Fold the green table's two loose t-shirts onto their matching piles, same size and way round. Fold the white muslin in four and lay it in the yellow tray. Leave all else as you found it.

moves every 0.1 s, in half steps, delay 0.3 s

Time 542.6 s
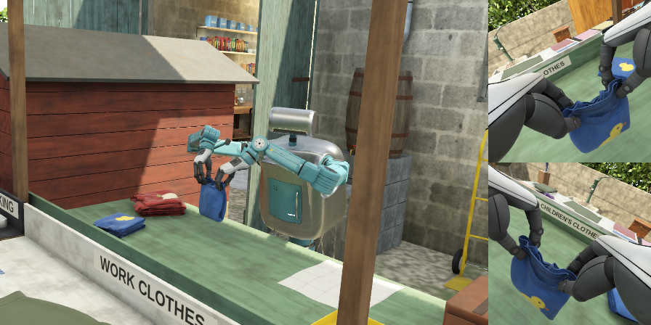C512 R462628739527593474443494418004t514538623i517557625m504557624e442608838 L479628724472593524576507565004t515461623i520442624m504442624e577611706

B541458506
B537461505
B533465505
B529470505
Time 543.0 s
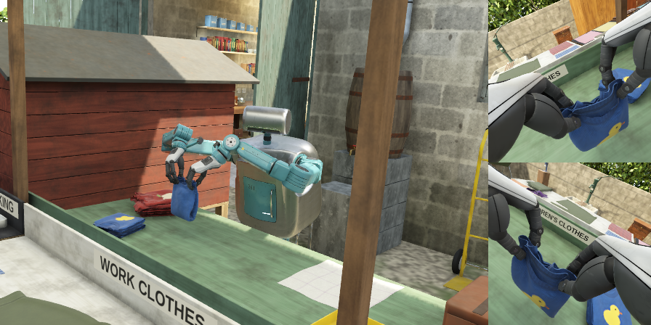C512 R435628736527593475445494417004t514538623i517557625m504557624e413608834 L452628721471593523575507566004t515461623i520442624m504442624e550611706

B525475504
Lm501507497 B519481503
B513486502
B507492501
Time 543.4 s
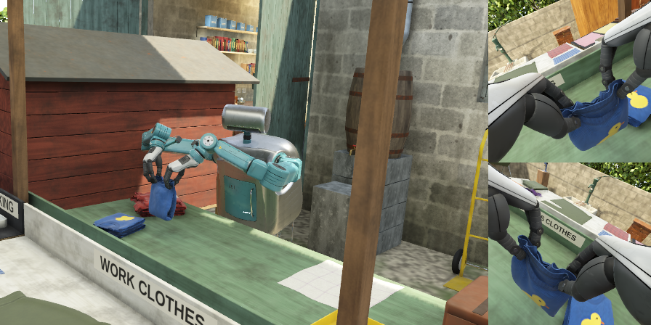C512 R414628734528593476446494416004t514538623i517557625m504557624e391608832 L431628719471593522574507567004t515461623i520442624m504442624e530611705

hold
hold
hold
hold
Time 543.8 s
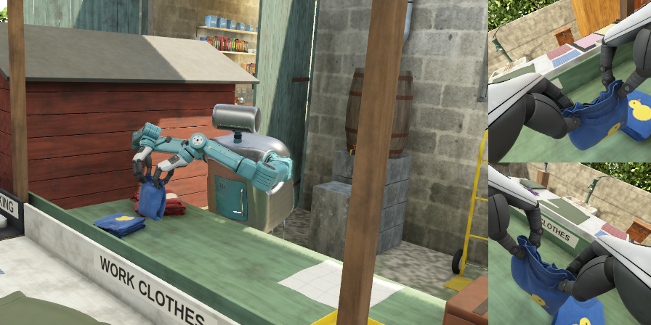C512 R406628732528593476447494415004t514538623i517557625m504557624e382608830 L423628718471593522573507568004t515461623i520442624m504442624e522611705

hold
hold
hold
hold
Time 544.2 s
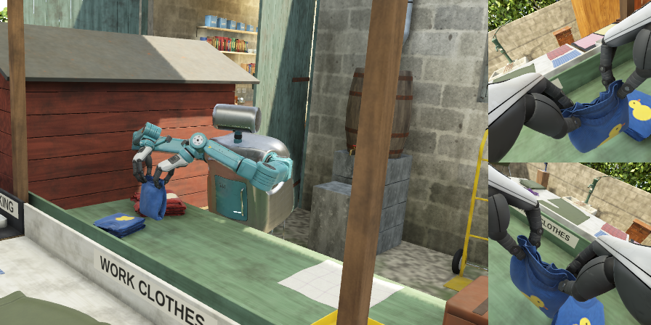C512 R406628732528593476447494416004t514538623i517557625m504557624e382608830 L423628718471593522573507568004t515461623i520442624m504442624e522611705

hold
hold
hold
R482500516500498498500 L483500518500498498500
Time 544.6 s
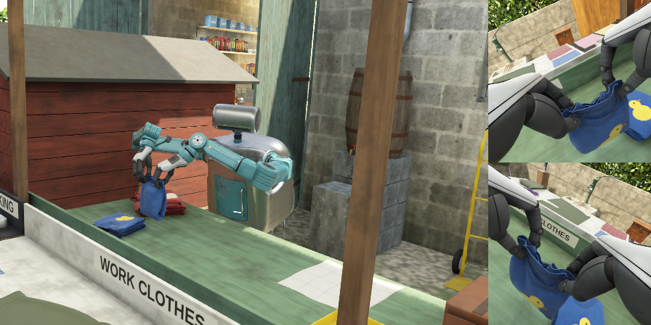C512 R406628732528593476447494416004t514538623i517557625m504557624e382608830 L423628718471593522573507568004t515461623i520442624m504442624e522611705

R461500532502496499500 L466500537502496499500
R454502538502494499500 L458500545502494499500
R458502535502494499500 L461502542502494499500
R461502534502494499500 L466502539502494499500
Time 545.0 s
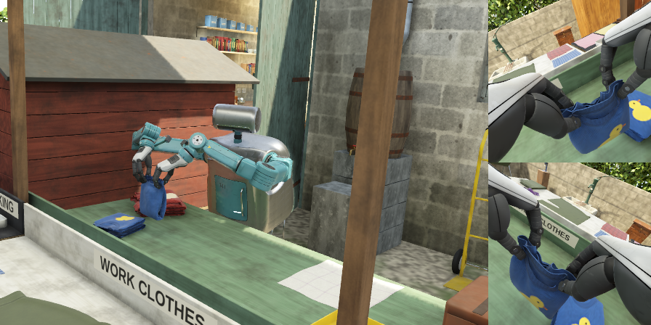C512 R405628733528593476447494415004t514538623i517557625m504557624e381609832 L422628719471593522573506568004t515461623i520442624m504442624e520611705

R461502534504494499500 L466502539502496499500
R462502530504496499500 L466502537502496499500
R464504528502496499500 L469504534502494499500
R467504527502494499500 L471504532502494499500e470486521
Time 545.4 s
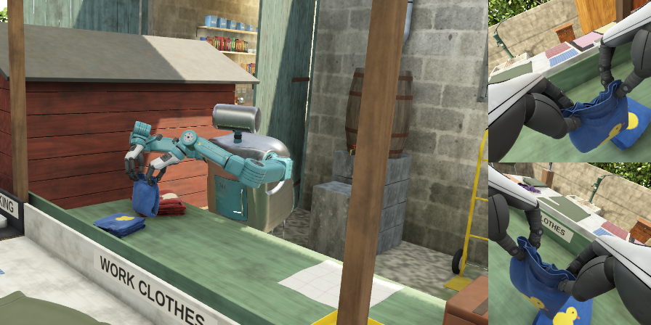C512 R396628742530593479451496413004t514538624i517557625m504557624e379611840 L414628729471593523570504572004t515461623i520442624m504442624e510609710

R469504525502494499500 L472502530502494499500e468488523
R471504524502496499500 L475502527502494500500e470494521
R474504520502496499500 L477504525502496499500
R475502519502494499500 L480504524502496499500
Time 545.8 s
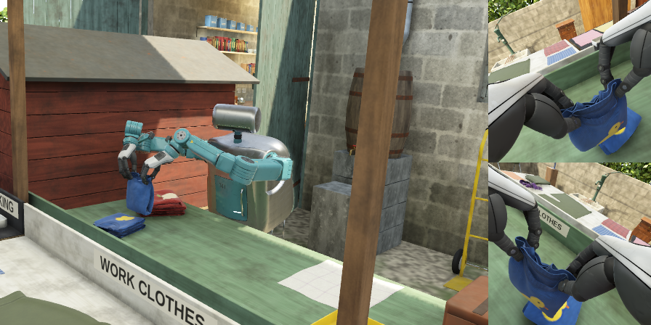C512 R388629748532593482454499411004t514538624i517557625m504557624e378612846 L407629736472593524567502574004t515461623i520442624m504442624e502607715

R477504519504494499500 L480504522504494499500
R479506518504494499500 L481504518504494499500
R484506515502494499500 L484504517502496499500
R485504513502496499500 L488504516502496499500
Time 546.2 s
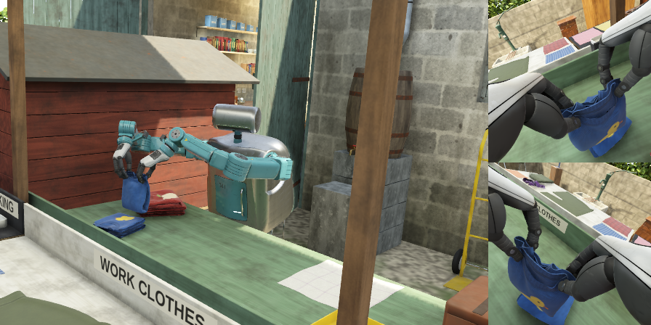C512 R382629753534593485458500409004t514538624i517557625m504556624e377613849 L402630742472593524564500577004t514461623i520442624m504442624e496606719

R487504511502496499500e500496508 L488504514502494499500
R490504508502494499500 L491506510502494499500
R490504506503494497500 L492506508502494499500
R495506503503494497500 L495506505502494499500
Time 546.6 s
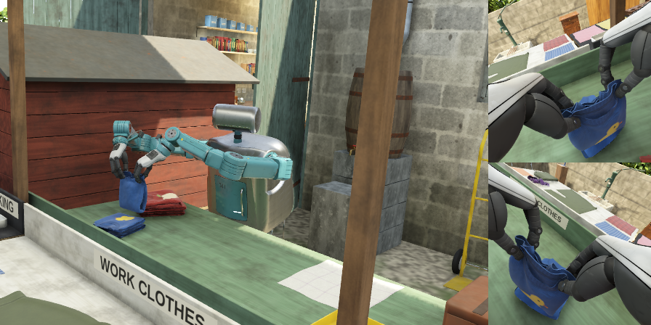C512 R378631757535593488461503408004t514538624i517557625m504556624e377614851 L398631746472593525561497579004t514461623i520442624m504442624e492606723

R498506501502496499500 L497504503502496499500
R500506500502498500500 L500504502
R500506500 L500506500
R498508500 L500508500
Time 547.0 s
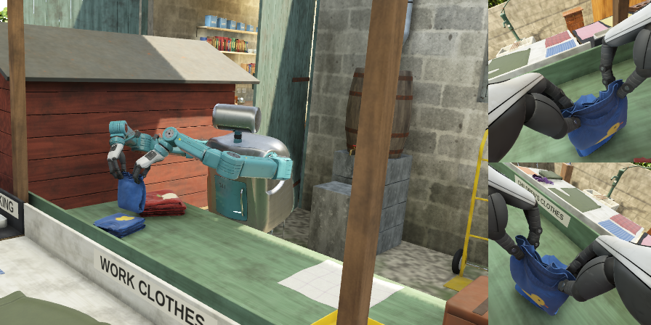C512 R377632758538592491465505406004t514538624i517557625m504556624e377614851 L396632748472592526558495582004t514461623i520442624m504442624e489606725

R498506500 L500508500
R500504500
hold
hold
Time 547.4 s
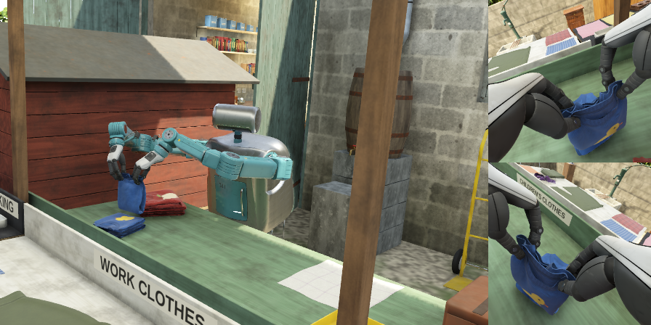C512 R376633758537592492466506406004t514538624i517557625m504556624e377614851 L396633748472592526557494582004t514461623i520442624m504442624e489607726

hold
hold
hold
R498500500 L498498500
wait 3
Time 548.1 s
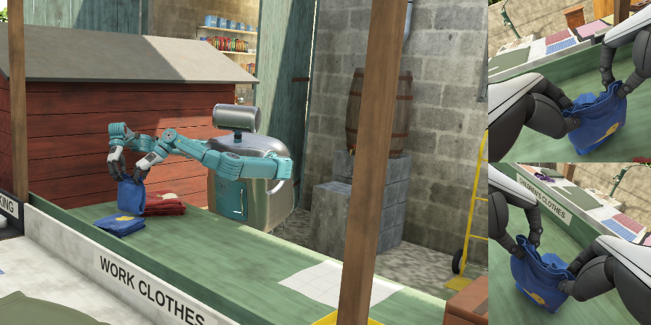C512 R376634758537592492466506406004t514538624i517557625m504556624e377615851 L396634748472592526557494582004t514461623i520442624m504442624e489607725

R500504500500498500500 L502504500500496500500
R500510500500496500500 L501510502
R499512498500494500500 L500514502500496500500
R499512498500494500500 L500512502500494500500
R499510496500496500500 L502510500
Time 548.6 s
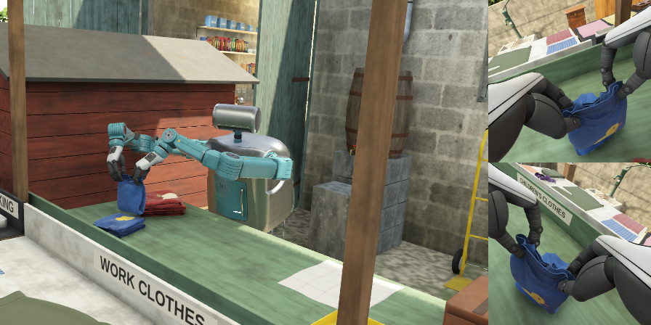C512 R376634758537592493467506406004t514538624i517557625m504556624e377615851 L396634748471592525556495583004t514461623i520442624m504442624e489607726

R499508496500496500500 L500508500500496500500
R498508493 L499508496
R496506493502498499500 L498508493502498499500
R493506488 L495506488
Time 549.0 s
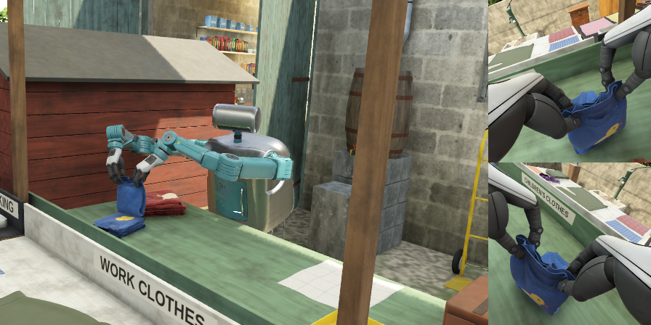C512 R376637757538592494471506405004t515538624i517557625m504556624e377616850 L396636748470592524553495584004t514461623i520442624m504442624e488609726

R492506484 L492504484
R492506482502500500500 L490506481
R492506482 L490506481502500500500
R490508481502502500500 L491508479
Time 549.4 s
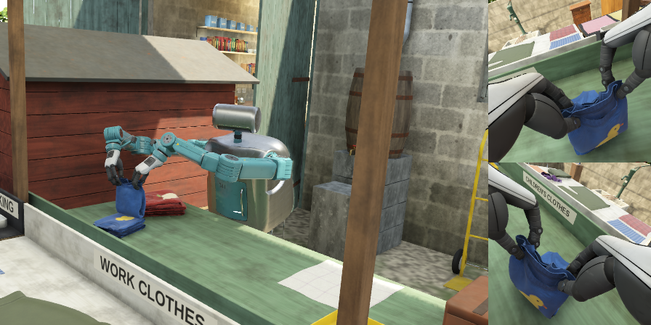C512 R375638755538592495472507404004t515538624i517557625m504556624e377616847 L395638746471592525552493585004t514461623i520442624m504442624e488610726

R488510481 L489510479502502499500i500516494
R489512479500502500500 L489512477
R489514479500502498500 L489512477
R489514479502502499500 L489514477i500516493e500502500
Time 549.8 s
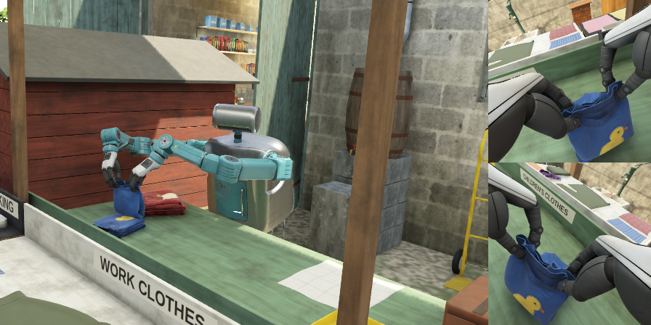C512 R373640751538592496471508405004t515538624i517557625m504556624e378617843 L393639742471592526552493585004t514461623i520442624m504442624e488611726

R489516477 L487516476502502500500e498502501
R489516477502502500500 L487516476e498504501
R489518479 L489520477502502499500e495500503
R489520479 L489520477e497494503
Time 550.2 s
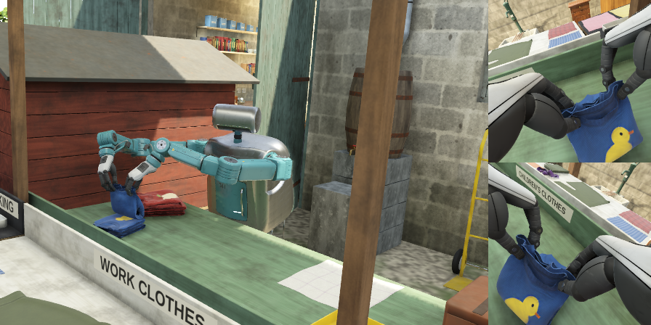C512 R370643747539592497470509405004t515538624i517557625m504556624e379617837 L391642737472592527553492584004t514461623i521443625m504442624e488612726

R489522479502502500500 L489520477500502500500e497492503
R491524479 L489524479500502500500e497496503
R491526479500502500500 L489524479502502500500e495504505
R488526481500502498500 L489524479e495510505
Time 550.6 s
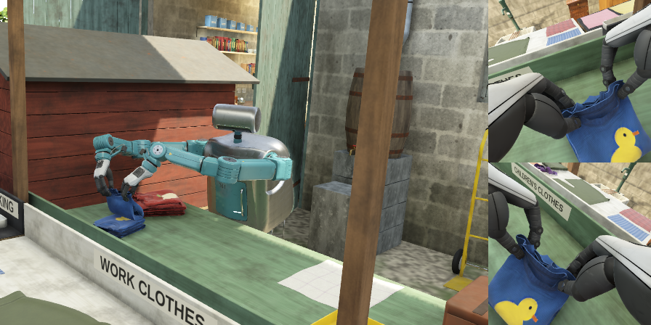C512 R368647742539592497470510405004t515538624i517557625m504556624e381618832 L388647732473592529554490583004t515461623i522443625m504442624e487612727

R490524481502502500500 L493526480
R492528484502502500500 L493528480502500499500
R491528485 L492528482502502499500
R491526485502502499500 L491526485
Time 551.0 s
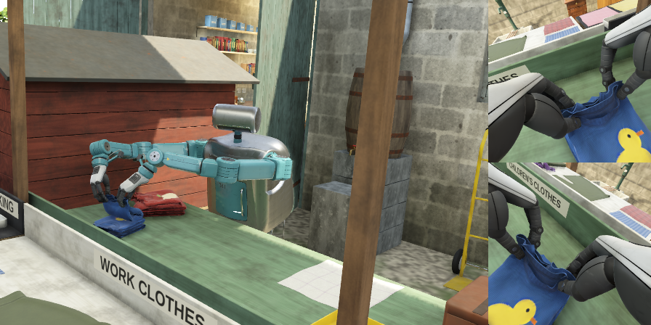C512 R365652737540592497468511406004t515538624i517557625m504556624e383619826 L386652728473592530555489583004t515461623i522443625m504442624e486612728

R491524485 L493526486
R493524488 L495524486
R494524490 L497522489
R494522490 L496522491
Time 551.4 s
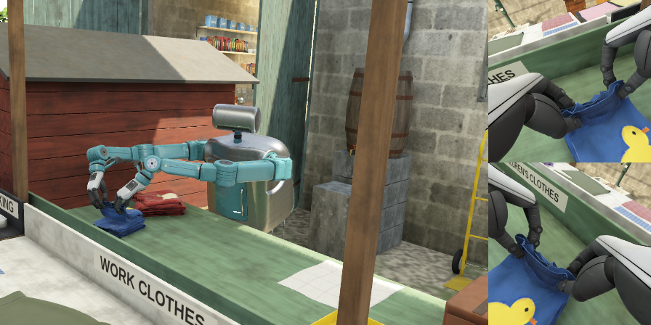C512 R364658734541591498467513406004t514538624i517557625m504556624e386621820 L384658724474591531556488582004t515461623i522443625m504442624e484616730

R496520491 L496522491
R496520493 L496520491
R495518495 L498518493
R499512498
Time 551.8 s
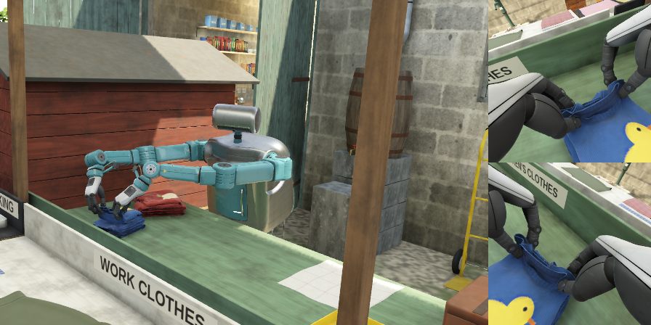C512 R362663732541591498467513407004t515538624i517557625m504556624e389622815 L383663722474591531556488582004t515461623i522443625m504442624e483619731

L500504500500502498500
hold
L500502500500500500500
hold
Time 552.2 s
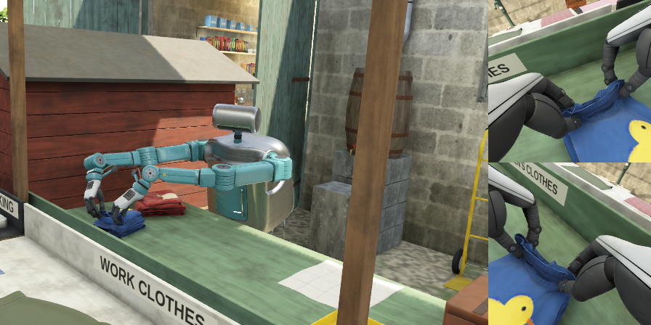C512 R362666731540591498467513406004t515538624i517557625m504556624e391622812 L383666720474591531556488582004t515461623i522443625m504442624e483621732

hold
R499506498 L499506498
R497510497498500501500 L499510498
R499510496 L499510498498500501500
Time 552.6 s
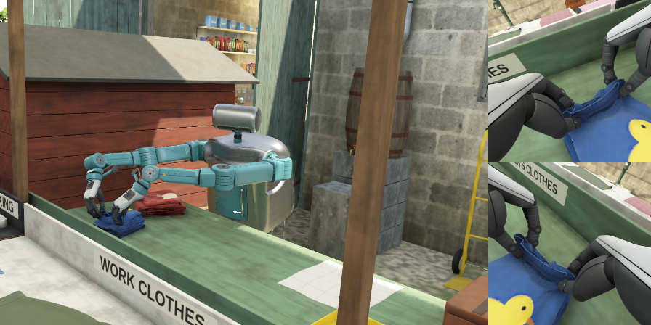C512 R362666731540591498467513406004t515538624i517557625m504556624e391622813 L383666720474591531556488582004t515461623i522443625m504442624e482621732

R497510497498500501500t503523491i503484494m500494498 L499508498t502478491i498514494
R497508497495500503500t502517494i503487496m500495498 L499506496495500503500t502482493i499512496m500506498
R499506498493500502500t501515495i502488496m501496498 L499504496493500502500t502484494i499511496m500505498
R499504498491500504500t500511496i499491496m501497498 L499504498491500504500t501488496i500508497m500504499
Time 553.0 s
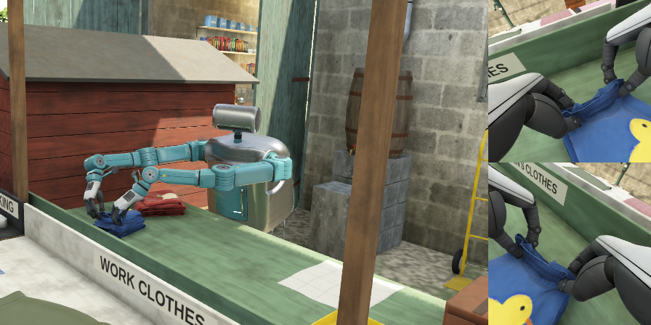C512 R362667730540592497467511406004t515538624i518557625m504557625e391623812 L382667720474592530556489582004t515461623i522443625m504442624e482621732

R499504496491500504500t499503499i499497498m500499499 L499502496491500504500t500498499i500501499m500500499
R499502496491500504500t498495501i500503500m500503500 L497502495493500504500t499505501i500497501m500498501
R501500496491500504500i500502500m500502500 L497502497493500504500t499506501i500496501m500497501
R501502496491500504500t498492501i500505500m500504500 L497502497491500504500t499508500i500494500m500495500
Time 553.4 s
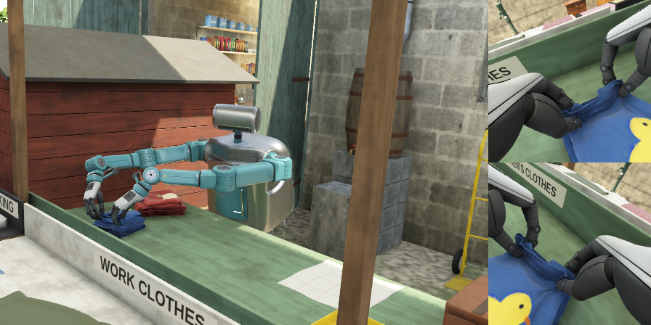C512 R361667730537592492466506406005t517538624i521558626m504559626e389625816 L382667719471592526557495582004t516462624i521443625m504442625e483622731

R499500496491500504500t498495500i500502499m500502499e491502518 L499500498491500504500t499506501i500497500m500497500
R499500496491500504500t498491499i500505499m500505499 L499500498491500504500t499509501i500496500m500496500
R499500496493500504500t499494500i500501500m500501500 L497498497493500504500t499508501m500498500
R499500496493500504500t499491499i500505500m500504500 L497500495493500504500t499510500i500496500m500496500
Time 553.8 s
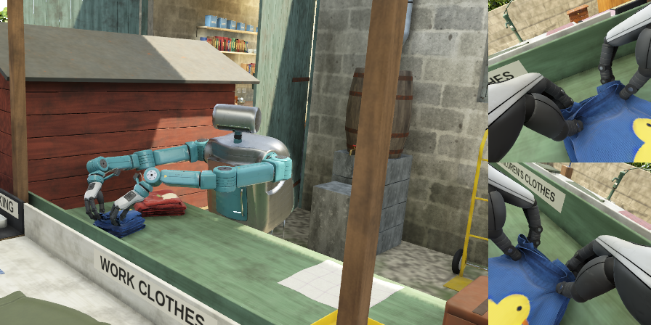C512 R361667729535593486466499406014t516533625i521562626m504562626e387628820 L381667719469593520557501582015t516467624i521437625m504437625e484622730

R499498496491500504500t499491500m500503500 L497500497491500504500t499507500i500499500m500499500
R499500496491500504500t499490500i500505500m500505500 L497500497491500504500t499509499i500496500m500496500
R497500495491500504500 L497498497491500504500e500494498
R497500495490500506500 L498498493490500506500
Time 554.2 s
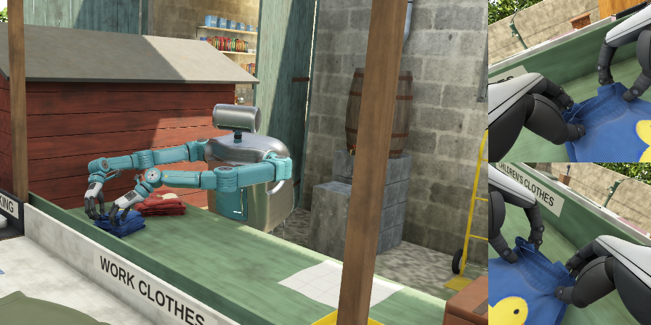C512 R361667728531593481466492406025t515526624i521566625m504566625e385628823 L381667717466593514556508582027t516475625i521433626m504433625e485622729

R495498495488500505500t500498500m500499500 L496498493490500506500t499503500
R496498493488500505500t500506500i500497500m500498500 L496498493490500506500i500502500m500501500
R494498490488500505500t501512499i500494499m500496499 L496498491488500505500t500494500i500505499m500502499
R495496488488500505500t501517497i500491498m500496498 L497496489488500505500t501489499i499507498m500504499e502510499
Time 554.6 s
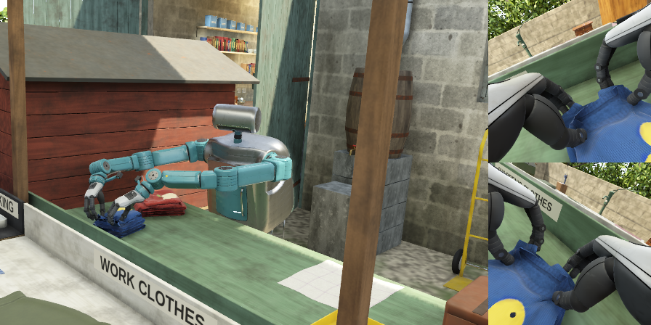C512 R360666727528593474467484407036t515519624i521570625m504570625e384630825 L380666716462592508556516581036t515482624i521430626m504430625e486621728

R495494488488500505500t500512498i500494499m500496499 L497494489488500505500t501486498i499508498m500504499e502512499
R494490490490500506500t500505500i500498500m500498500 L497490489490500506500e503506497
R494488492491500504500t499498501i500501501 L497488489491500504500t500497500i500502500m500502500
R496484493491500504500 L496484491491500504500t499501501
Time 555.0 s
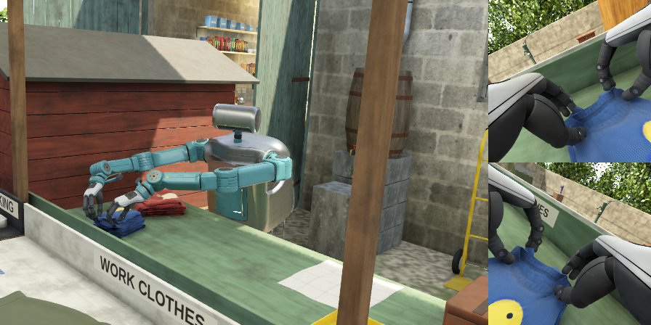C512 R358665724524591467468475409018t516531622i521563624m504566624e384632827 L379665714458591500555525580026t516476623i521436624m504433625e486622728

R497482495493500504500t499492502i500507501m500504501 L498482493493500504500t499503501i500499501
R498478500t499492502i500507501m500506501 L501478496m500501500
R498474501500500500500t500493501m500505501 L502476500500500500500t499505501i501491501m500494501
R499472504 L503472503m500494501
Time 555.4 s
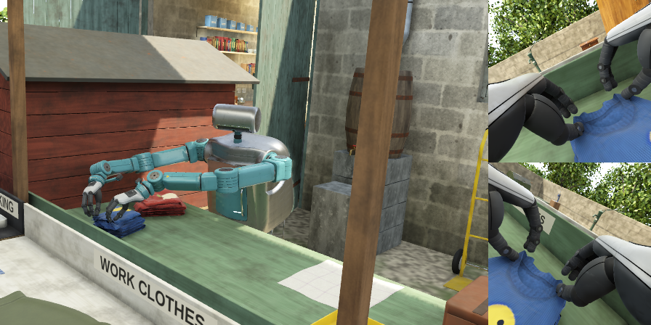C512 R357662722521589461469468411017t516531623i521563625m504564624e384633827 L378662712455589494554532578018t516471623i521439624m504436624e486623727

R501470506502500499500 L505470505502500499500
R500466510502500499500 L508466508
R501464515502500499500 L510462509502500499500
R502460519 L514460512502500499500
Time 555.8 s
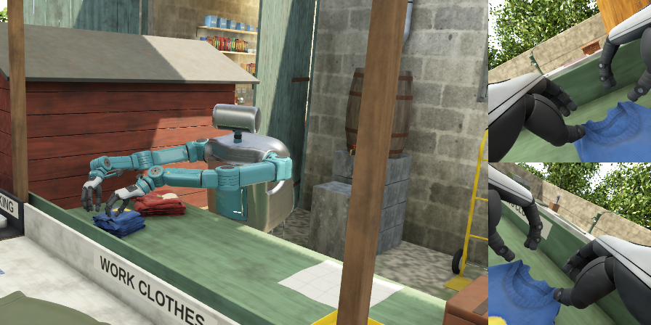C512 R357657723521589460469468411031t515524624i521569625m504570625e383631828 L379657712455589494554533578029t515475624i521431625m504431625e487620726

R503460519502500499500 L513460514502500499500
R501474513 L508474510
L503492503e502488499
hold
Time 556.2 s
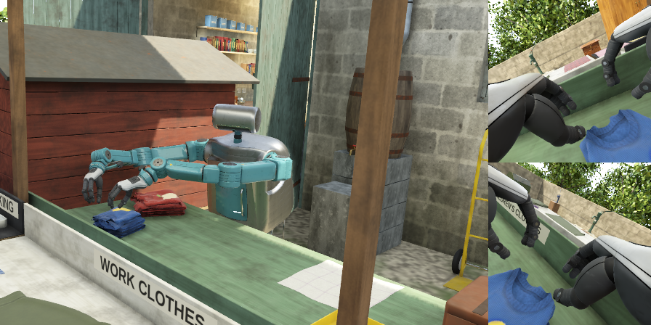C512 R357649726521590462469469410031t515524624i521569625m504570625e382627831 L381648714456590495554531578031t515476624i522430625m504430625e489616725

hold
R509494515502500500500 L510494511500502498500
R518488529503500503500 L519488523501504494500
R520486536505500503500e486484542 L524486529499506494500
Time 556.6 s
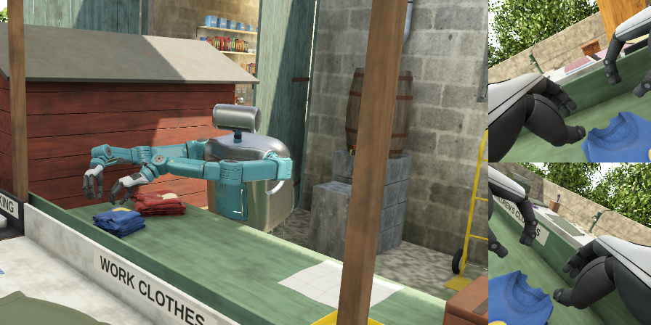C512 R357646727522590462468470410031t515524624i521569625m504570625e381625832 L382646715456590496554530578031t515476624i522430625m504430625e490613724

R520488534507500504500 L523486530499506494500
R519486531505500503500 L522486526502504492500
R519486533506500501500 L522486528502504492500
R518486535506500501500 L523486530499504494500
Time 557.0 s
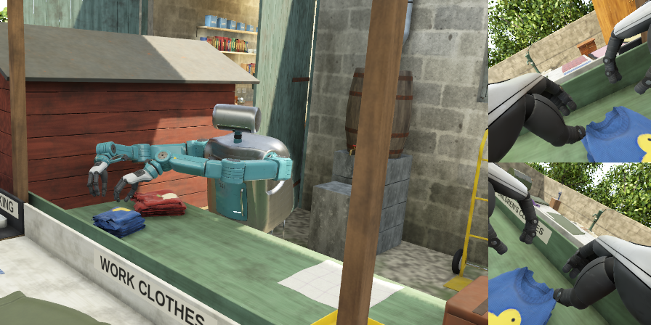C512 R361644733520592465469472409031t515524624i521569625m504570625e379624838 L386644720459591497558528576031t515476624i522430625m504430625e492612722

R519486533505500503500 L524486529499506494500e510480494
R519486533507500504500 L522486528502506492500
R519486533507500504500 L522488528500504492500
R519486533505500503500 L522486528499504494500
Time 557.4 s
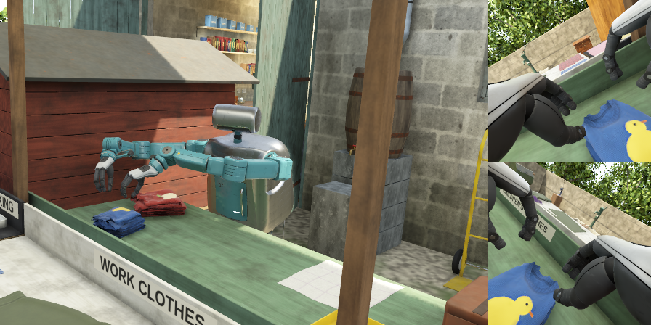C512 R365641741518593469469475408031t515524624i521569625m504570625e378621845 L392641726464593498562525575031t515476624i522430625m504430625e494609720

R520486534506500501500 L524486529501506494500
R520486534506500501500 L524486527502506492500
R517488531505500503500 L520488526500504492500
R510492519 L512492517
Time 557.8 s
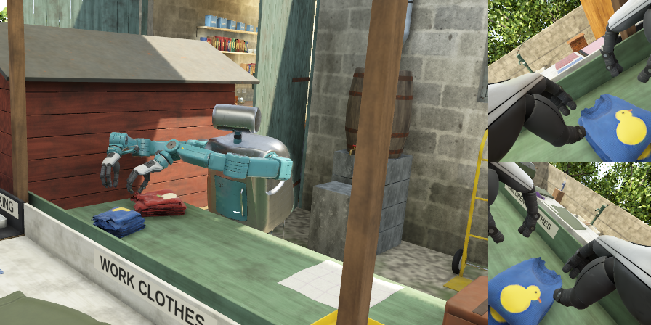C512 R369638748515595473469478407031t515524624i521569625m504570625e377619852 L397638732468595500566522572031t515476624i522430625m504430625e495605720

hold
hold
hold
R499520489504498499500 L488522497502498499500
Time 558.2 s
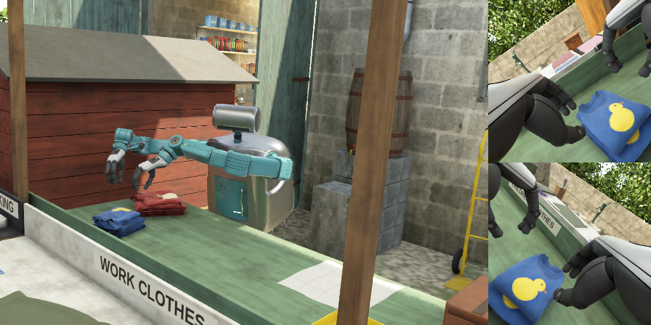C512 R372636754513596476470480407031t515524624i521569625m504570625e377618856 L401636737472596500568519570031t515476624i522430625m504430625e496603720

R497542479508498500500i500501500 L477542494505498495500t500501500e478518513
R494552474508498500500 L471552491506496493500e475520517
R494546476508496500500 L475546494504496493500e475518519
R497544479508496500500 L479544495504496493500e477520519
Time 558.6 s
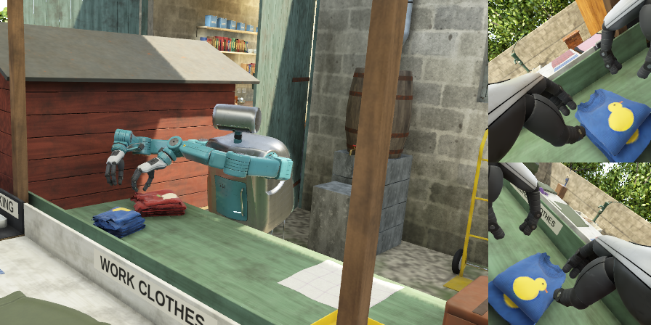C512 R372639752514597478470483406031t515524624i521569625m504570625e377618855 L399639736473596502568518571031t515476624i522430625m504430625e496604720

R497542479508496500500t500499500m500501500 L479542495503496495500i500499500m500499500
R496540483508498500500 L483540496505496495500
R497538487508498500500 L486538497506496493500
R498534491508496500500 L488534497504496493500
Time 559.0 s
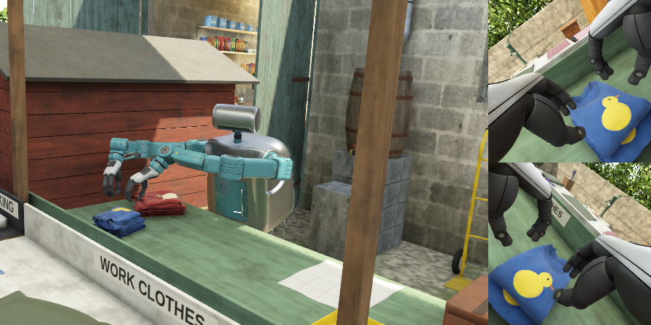C512 R371649747515598484473489404032t515523624i521570626m504570625e377621849 L394649735479598504566511574032t515477624i522430625m504430625e490608724

R499532494506496499500 L492530498503496495500
R501532496504498499500 L498532500503498497500
R500532500e499504496 L500532498
R500528500502500500500 L500530500
